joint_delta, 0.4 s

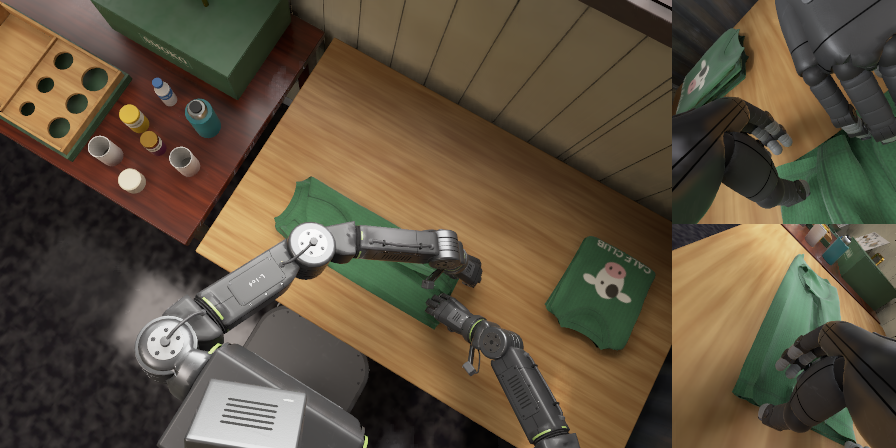R joints 80 68 -117 109 119 -32 -70, 392 -220 33, 0 7 -100, 14 99 7, 36, tips 12 15 104, 18 64 106, 4 64 105, -10 65 102, -24 66 92. L joints 69 -14 -95 45 90 -45 -28, 501 -213 35, 0 7 -100, -14 99 7, 36, tips 13 -15 104, 18 -64 105, 3 -64 105, -11 -64 103, -23 -66 91. Torso joints 742. Base. Camera 268 2 1248, 16 9 -98, 51 -86 0

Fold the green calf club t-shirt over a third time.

R450484518466535517444501t500500500i500500500m500500500r500500500l500501500 L473473501440499505462501t500500500i500500500m500501500r500500500l500500500 B500500500
